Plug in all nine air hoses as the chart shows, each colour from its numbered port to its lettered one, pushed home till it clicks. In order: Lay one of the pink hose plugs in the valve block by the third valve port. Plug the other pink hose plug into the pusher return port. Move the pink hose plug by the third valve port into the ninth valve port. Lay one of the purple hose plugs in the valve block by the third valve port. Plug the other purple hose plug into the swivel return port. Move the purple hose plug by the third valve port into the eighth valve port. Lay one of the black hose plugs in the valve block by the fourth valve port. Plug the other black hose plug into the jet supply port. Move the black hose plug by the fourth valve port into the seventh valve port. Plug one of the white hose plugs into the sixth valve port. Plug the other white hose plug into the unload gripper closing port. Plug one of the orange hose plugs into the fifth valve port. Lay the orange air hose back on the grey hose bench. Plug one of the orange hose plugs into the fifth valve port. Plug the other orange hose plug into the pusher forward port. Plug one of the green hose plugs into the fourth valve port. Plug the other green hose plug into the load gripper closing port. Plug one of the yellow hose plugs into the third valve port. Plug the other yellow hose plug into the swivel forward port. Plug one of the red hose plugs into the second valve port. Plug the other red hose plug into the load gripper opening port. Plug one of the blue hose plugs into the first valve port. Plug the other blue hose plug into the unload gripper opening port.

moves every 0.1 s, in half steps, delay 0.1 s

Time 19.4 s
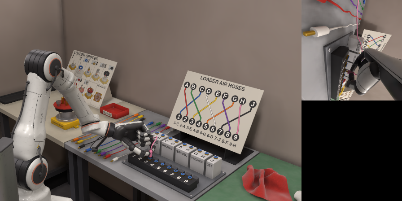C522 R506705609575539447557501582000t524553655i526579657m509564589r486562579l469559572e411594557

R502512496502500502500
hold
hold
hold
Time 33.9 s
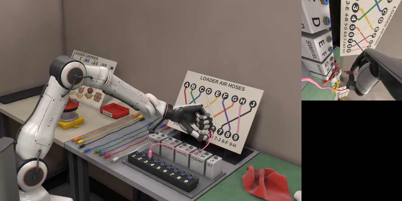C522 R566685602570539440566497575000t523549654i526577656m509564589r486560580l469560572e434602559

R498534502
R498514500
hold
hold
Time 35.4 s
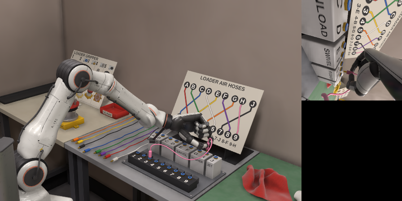C522 R567691604572539443565489575000t523549654i526577656m509564589r486560580l469560572e436604561

R500498500508500492500
hold
hold
hold
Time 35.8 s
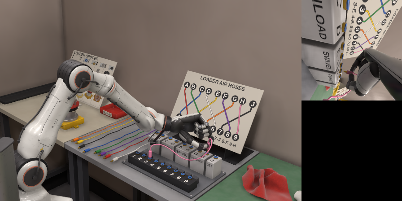C522 R567691604573539444565484574000t523549654i526577656m509564589r486560580l469560572e436604561

R496500500
R496504500
R496506500
R498508498
R498510498
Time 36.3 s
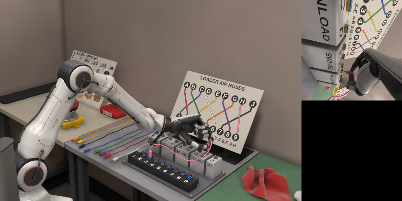C522 R567693604574539444565484574000t523549654i526577656m509564589r486560580l469560572e437605562

R498510498
hold
hold
hold
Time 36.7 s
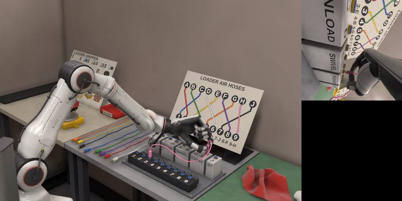C522 R567694604574538444565484574000t523550654i526577656m509564589r486560580l469560572e437605562

R498504498502500498500
R496508498504500496500
R496512496
R496514496502500500500
R496518496
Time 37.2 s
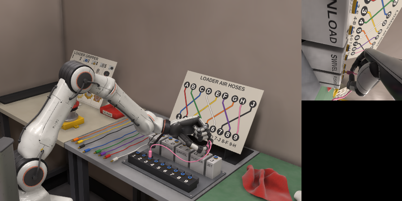C522 R566695604574538445564481574000t522550654i526577656m509564589r486560580l469560572e438606562

R496518496500500500500
R496522496
R496524494
R496528494
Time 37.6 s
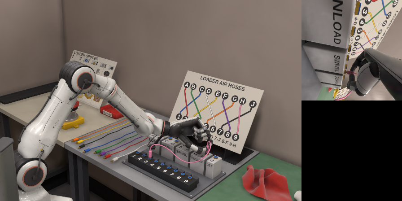C522 R566696604575538445564481574000t520551653i526577656m509564589r486560580l469560572e438606563

R496526494
R496524494
R496528494
R496528494
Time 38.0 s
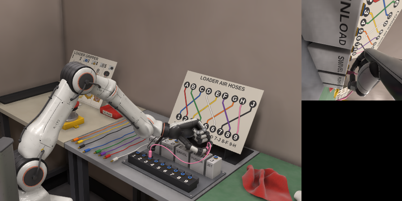C522 R566698604575538446564480574000t519551653i526577657m509564589r486560580l469560572e439607563

R496528494
hold
hold
R498514496t505513495i503486493
R498502498t501500500i500499500
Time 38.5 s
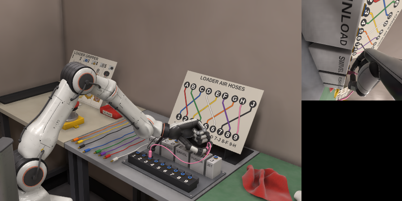C522 R566698604575539446564480574000t518551653i527577657m509564589r486560580l469560572e439607563

R500500498t500499500i499500500
R498498500t500499499i499501499
R484478506t500499499i500501499
R464460516t501498499i500502499
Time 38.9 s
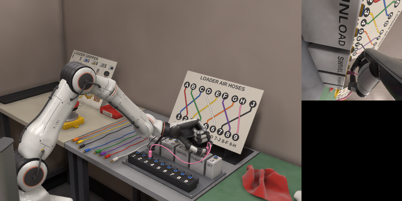C522 R565697605574539445564481574002t518549653i526580657m509564589r486560580l469560572e437606563

R436454521498498500500t503494501i499509499m500498506r500499502l501497503
R410466519496496504500t504496502i499508500m500497510r500497509l500498504
R392480515494496506500t504499501m500497511l501497508
R384492512492496506500t503502501m500500509r500499504l501499505
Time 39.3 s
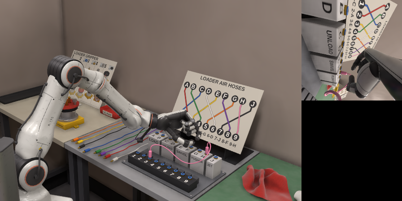C522 R547689610575539447562484577009t522544654i525588656m509561598r486557587l469557577e425598559

R378498510490494506500m499501506r500500503
R378500508490494508500m500500503r500500503l500500502
R376504508490494508500t501500500m500501502l500500502
R382510510490494508500i500499500r500500503l500500502
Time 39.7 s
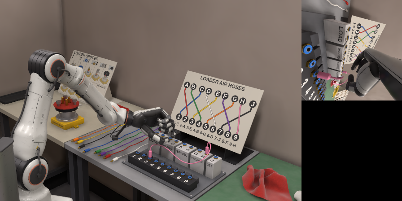C522 R521689612577538450557492582008t524546655i525588657m509561604r486557591l469556582e413593552

R388524507490496508500r500500503l501500502
R406540501492498506500l501500502
R456556491494498504500
R504562480496500504500l500499501
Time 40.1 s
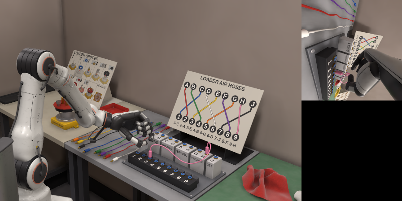C522 R502697613578538451554498584008t524546654i525588657m509562605r486557594l470556584e408592552

R526554476
R524538480
R514520488
hold
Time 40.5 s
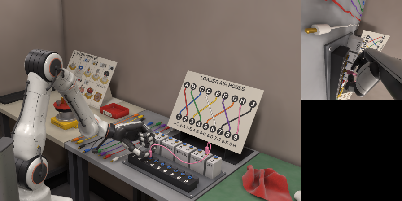C522 R506706609577539450555499584008t524546654i525588657m509562605r486557594l469555584e412594557

Rl501500500
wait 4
R502500498
hold
hold
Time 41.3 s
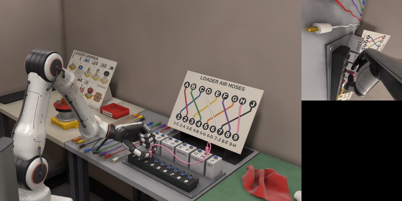C522 R507706609577539450554499584008t524546654i525588657m509562605r486557594l470555584e412594557

hold
Rt500505500i500495500
R500498498
Rt500499500i501495500
Ri501495500
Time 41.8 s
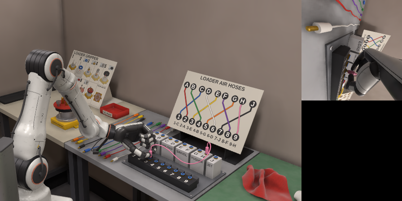C522 R507706609577539450554499584003t524549655i525584657m509562605r486557594l470555584e412594557

R500498500i501495500
Ri500495500
Rt500502500i500499499
Rt501512496i501491495m500500498r500500498l500501498
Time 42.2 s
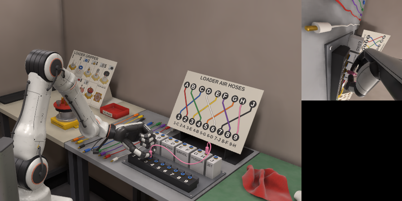C522 R507706609577539450554499584004t524545655i526579657m509562605r486557594l470555584e412594557

Rt502521491i503483489m500499495r500500496l501500496
Rt503526487i505477485r500500496l501501496
Rt503523488i502477484m500500495r500500496l501501496
Rt503523488i497476484m500500495r500500496l501501496
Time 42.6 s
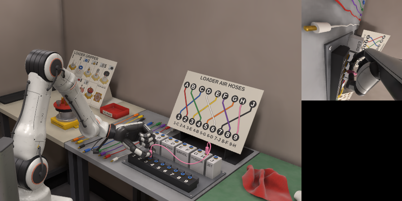C522 R507706609577539450554499584000t524551653i531578656m509561600r486557590l470556580e412594557

Ri503475484r500500496
R500494498t505523489m500500496r500501496l500501497
R500490498m500500496r500501496l500501497
R500484500
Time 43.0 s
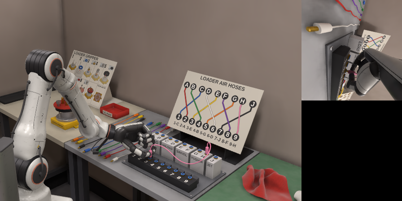C522 R507706609577539450554499584000t523552653i527579656m509562594r486558585l470557576e412594557

R502472498m500501496r499501496l500501497
R504450496
R508428490
R518408482t506522489m500502499r500502499l500501499
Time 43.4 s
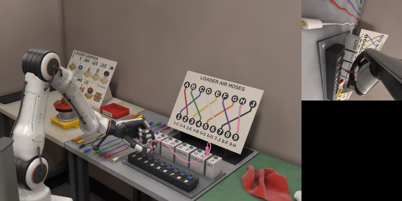C522 R507698609578539450554500584000t523552653i527579657m509563590r486558581l469559573e408591549

R538412464
R559430441500502502500
R577454427500504500500r499502499
R585476421
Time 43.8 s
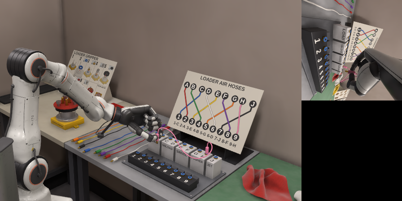C522 R517680599577539449555500584000t523551653i527578657m509564589r486560580l469560572e403588536

R591494415
R587506417500502498500
R579526423
R565550437
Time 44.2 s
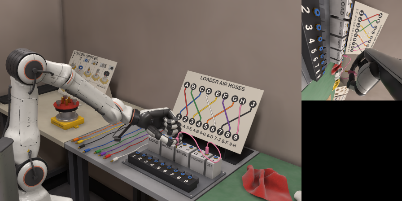C522 R537680581576539448557500582000t523551653i527578657m509564589r485561579l469560572e407589535

R545566455
R526574476
R510572490
R502562498500500500500
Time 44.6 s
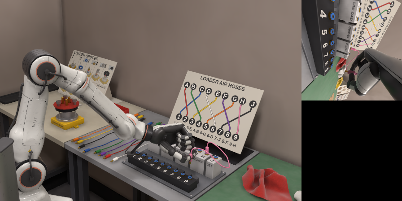C522 R546694572576539448557500582000t523551653i527578657m509564589r485561579l469560572e419592541

R498540500
hold
R498502500t507523489
R498500500
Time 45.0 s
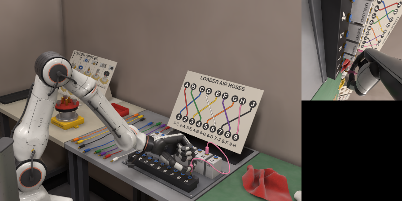C522 R546701572576539447557500582000t523551653i527578657m509564589r485561579l469560572e423593543

R498500500
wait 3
R498498500
hold
R498500500
R498500500
